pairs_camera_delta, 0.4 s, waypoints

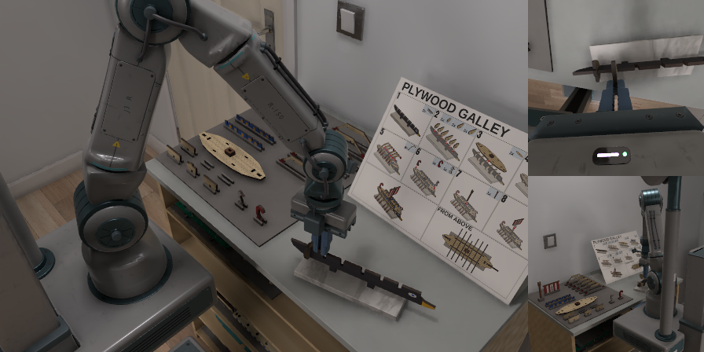R 111 136 981, 4 76 65, 84 32 -43, 5. Base. Camera 840, -5 -76 -65

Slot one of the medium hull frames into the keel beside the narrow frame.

position x=+1 y=+3 z=+4 rotation rx=+0.0 ry=-0.1 rz=+0.0 grip=-5 | base forward=+0 left=+0 turn_left=+0.0
